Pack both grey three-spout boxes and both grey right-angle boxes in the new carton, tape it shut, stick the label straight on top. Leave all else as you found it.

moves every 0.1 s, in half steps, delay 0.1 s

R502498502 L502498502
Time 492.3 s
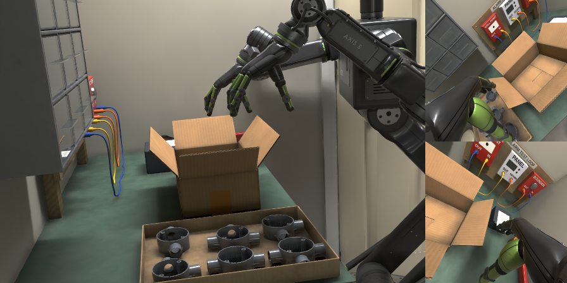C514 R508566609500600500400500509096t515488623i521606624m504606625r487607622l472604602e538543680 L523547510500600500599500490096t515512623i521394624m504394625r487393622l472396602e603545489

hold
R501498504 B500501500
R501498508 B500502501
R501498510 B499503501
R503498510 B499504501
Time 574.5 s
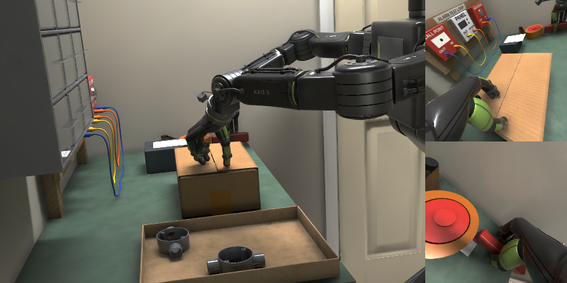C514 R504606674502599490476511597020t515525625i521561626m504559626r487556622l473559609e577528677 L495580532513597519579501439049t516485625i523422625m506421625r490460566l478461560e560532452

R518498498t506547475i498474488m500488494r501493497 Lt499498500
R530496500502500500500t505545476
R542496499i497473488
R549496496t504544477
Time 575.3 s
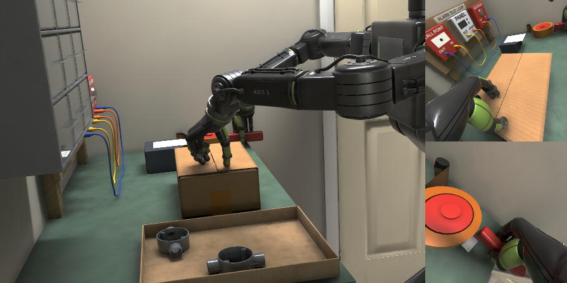C514 R518606673502600490476510597015t517530624i520562626m503559624r487555621l473556609e589529683 L496580532513597519579501439048t515485625i523422625m506421625r490460566l478461560e560532452

R553498499t502542477i500471486
R549496496
R541496497 Lt499499500
R529498498t500542477
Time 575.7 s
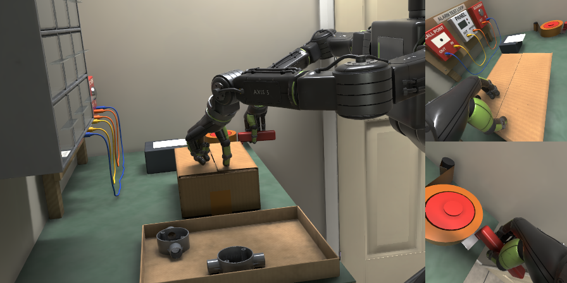C514 R529606673502600490477510597015t519531624i522562626m503559624r488554621l473556609e599530686 L495580532513597519579502439047t515484624i523422625m506421625r490460566l478461560e560532452

hold
hold
R500496498
Rt499543477i497471486
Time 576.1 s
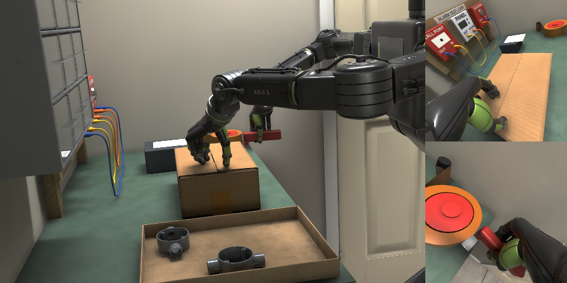C514 R533606673502599490477510597015t518530624i522562626m503559624r488555621l473556609e602530687 L495580532513597519579502439047t515484624i523422625m506421625r490460566l478461560e560532452

Lt499500500
Lm500496501
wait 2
Rt498528489i499482493m501493497r500497499 Lt499500501
Rt499505499i500497499m500499500r500499500
Rt500498500i500502500m500502500r500502500l500502500
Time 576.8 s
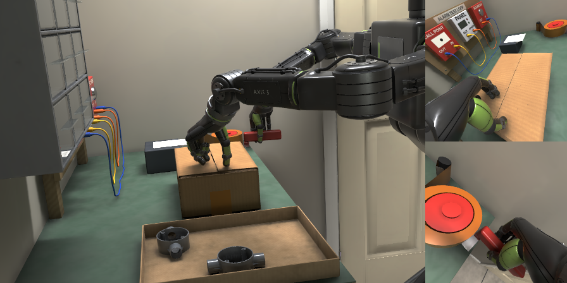C514 R533606673502599490477510597015t518530624i521562626m503559624r487555621l473556609e602530687 L495580532513597519579501439048t515484624i523422625m506421625r490460566l478461560e559532452

Rt500497500i500503500m500504500r500504500l500504500 Lt499501500
R500496498t499494499i500507499m500508499r500512500l500511500
Rt498487499i500514498m500514500r500515500l500514501
Rt498491500i500511499l500511501
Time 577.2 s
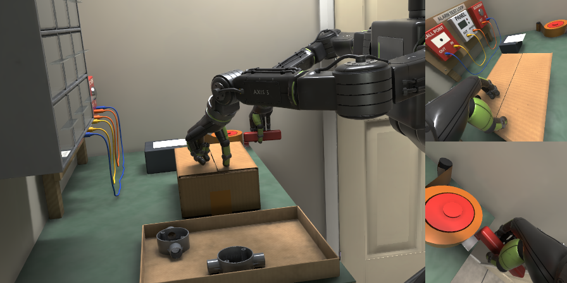C514 R532606673502599490476510597024t518526624i521567626m503564624r487561622l473562609e602530687 L495580532513597519579501439047t515484625i523422625m506422625r490460566l478461560e559532452

Ri500505500r500509500l500511500
Rt499500501m501502501 Lt499502500
Ri500498500
R501502496498500502500
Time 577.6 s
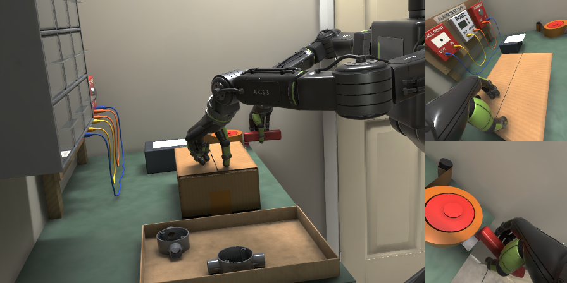C514 R532606673502599490476510597044t516517624i521577625m504575625r487575622l473577610e602530687 L495580532513597519579502439047t515484625i523422625m506422625r490460566l478461560e559532452

R501510490492500503500
R502520484483500504500 Lm500496502
R500528482477502507500
R501530480477502509500
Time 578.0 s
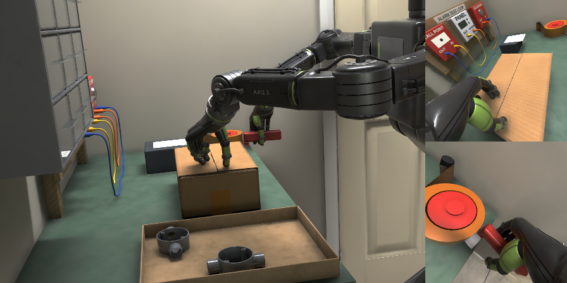C514 R532608671501599483476516596043t516518625i521575625m504576626r487576622l473578610e603530687 L495580532513597520579502439048t515484625i523422625m506422625r490460566l478461560e559532452

R500530482481502508500
R498526486485502504500 Lt500502499
R498520488487502504500
R499514490492502503500
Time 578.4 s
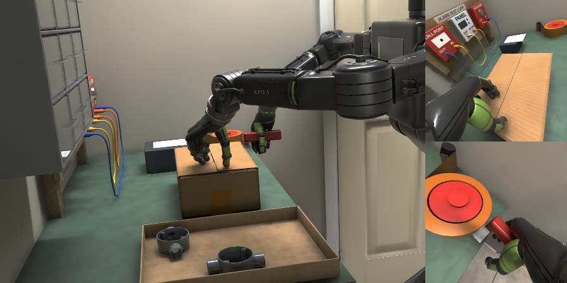C514 R532615667495595469477529593043t516518625i521575625m504576626r487576622l473578610e604531688 L495580532513597520579502439048t515484624i523422625m506422625r490460566l478461560e559532452

hold
R503510494 Lm501496501
Lt499503501
R502510496498498498500
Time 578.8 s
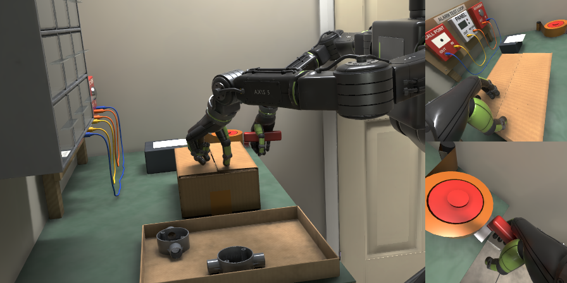C514 R531616666493594466477532592043t516518625i521575625m504576626r487576622l473578610e605531688 L496580532513597520579502439048t515484623i523422625m506421626r490460566l478461560e559532452

hold
Lm500497501
hold
Rt500503500i500489501m500488500r500488500l500488500
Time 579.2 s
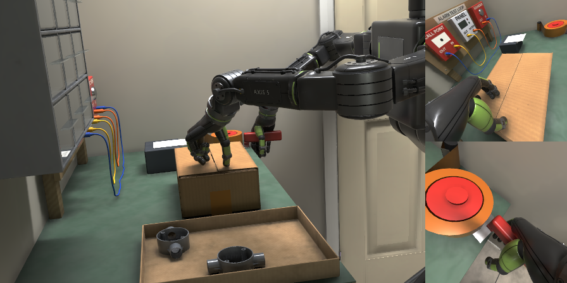C514 R531617666493593465477533592043t516518625i521575625m504576626r487576622l473578610e605531688 L495580532513597519579502439048t515485624i523422625m507422625r490460566l478461560e560532452

Ri501485498m500485497r500483496l499483499
Ri500481495m500482493r500482494l500483498
Ri500482494m501483492r501483493l503484496
Ri499483492m501484490r502484491l505486495
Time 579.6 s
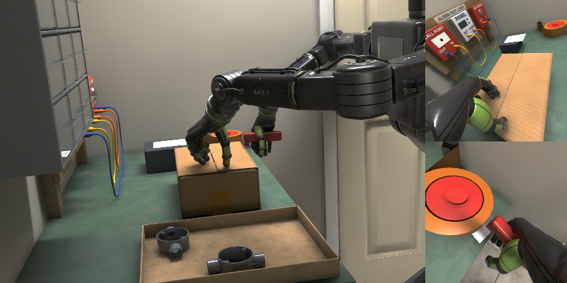C514 R532617666494593465477533592025t516520625i522560623m504560622r487559618l472562609e605531688 L495580532513597519579502439048t515485624i523422625m507422625r490460566l478461560e559532452

Ri498484491m500485489r502485490l505486494
Ri498486490m500486488r502486489l505487492
Ri498488490m500488487r502488488l505488491
Ri500487488m501489487r502489487l505489490
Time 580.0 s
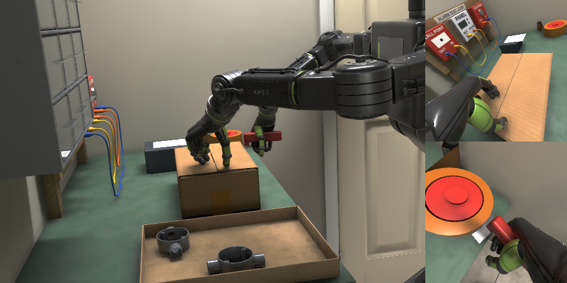C514 R532617666494593465477533592003t516521625i520539612m505539608r489539606l478543601e605531688 L495580532513597519579502439048t515485624i523422625m506422625r490460566l478461560e559532452

Ri501488487m500491486r502490487l505490489
Rt499498500i501491489m500494488r501492486l504492490 Lm500495501
Rt499497501i501495492m500498491r500495489l504495491
Rt500499501m500500493r500498492l503498493
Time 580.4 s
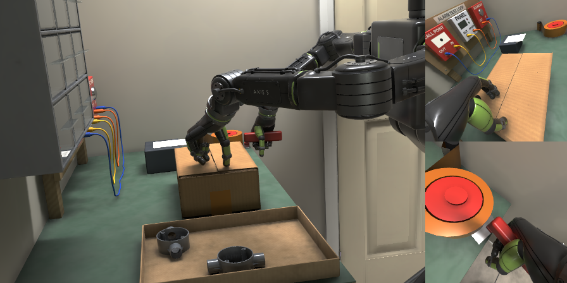C514 R532618666494593465477533592000t515519625i520527600m505527591r492525589l481529588e604531688 L495580532513597519579501439048t515485624i523422625m506422625r490460566l478461560e559532452

Rt502513500m500501494r500500494l503499494
Rt502524500m500502495r500501494l503500494 Lm500495502
Rt501520500m500502495r500502495l503499494
Rt500513499i500494494m500502494r499502495l503499493
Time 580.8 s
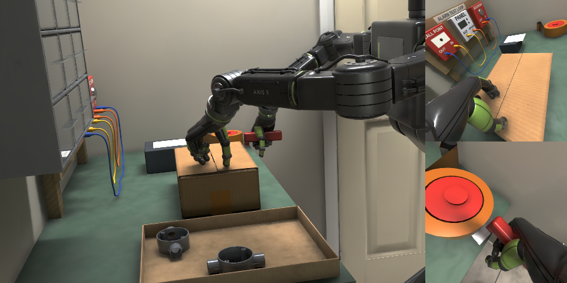C514 R531617666493594465477532592000t515523626i521528599m505528582r492524579l482528582e605531688 L495580532513597519579501439048t515485624i523422625m506422625r490460566l478461560e559532452

Rt501512499m500501493r499502495l504498491
Rm500501493r499501494l504497490 Lt499503501
Ri500492492m500501493r499501493l504497489
hold
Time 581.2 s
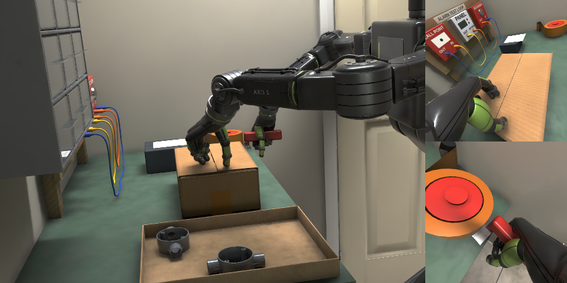C514 R531617666492594466477532592000t514523627i520530600m505531578r492526575l482528579e605531688 L495580532513597519579502439048t515485625i523422625m506422625r490460566l478461560e559532452

Rm500502494r500502495
Rm501501493r500502495
Rm501501493 Lt499503499
hold
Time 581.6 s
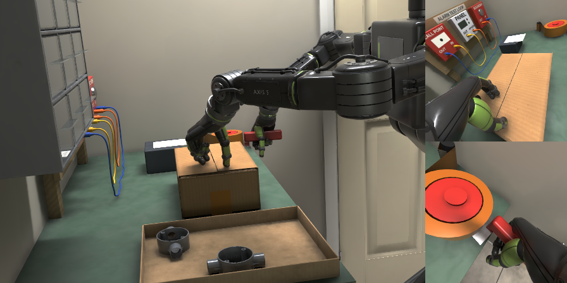C514 R531617666492594466477532592000t514522627i520530600m505532577r492526574l482527578e605531688 L495580532513597519579501439048t515485625i523422625m506422625r490460566l478461560e559532452

Lt499502499
Lt499502500
hold
R502498496
R502500496
hold
Lt499501500
hold
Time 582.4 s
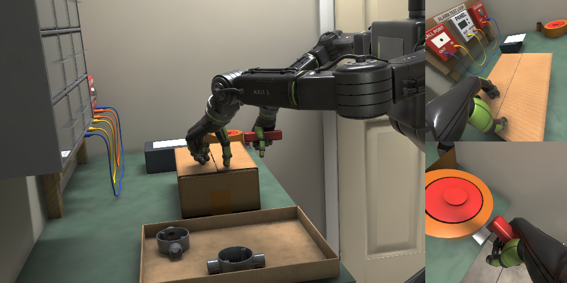C514 R532618666492594466477532592000t514522627i520530600m506532577r492527574l482527578e605531688 L495580532513597519579502439049t515485624i523422625m506422625r490460566l478461560e559532452

R502496498
R502482496
R501462496
R497438496 Lm500495502
R493418493500496502500
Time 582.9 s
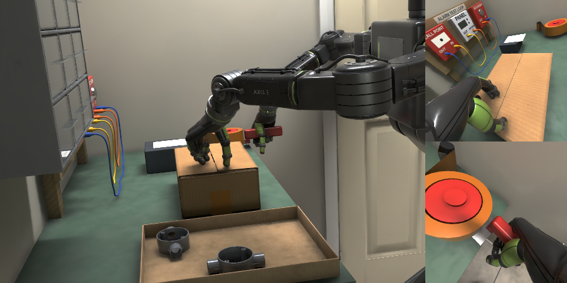C514 R532613665494594465477533592000t514523627i520530601m506532577r492526574l482527577e606531688 L495580532513597519579501439049t515485624i523422625m506422625r490460566l478461560e560532452

R486406480501486508500 Lt499501501
R474402464500476512500 Lt499500501
R465402455502470514500
R462404451502468516500
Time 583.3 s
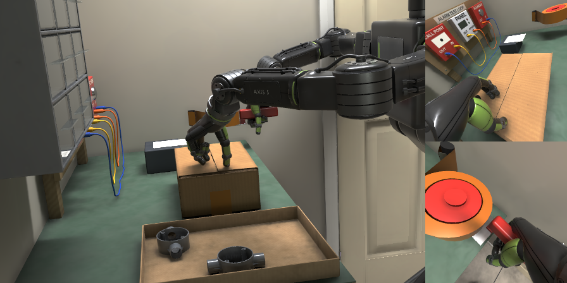C514 R528593660494594465464531588000t514523627i520530601m506532577r492526574l482527577e609530688 L495580532513597519579502439048t515485625i523422625m506422626r490460566l478461560e560532452

R464406449504466517500
R464406449506464517500e478480495 Le498504502
R463406447508462517500e475476493 Lt499501499
R461408447510460517500e469472490
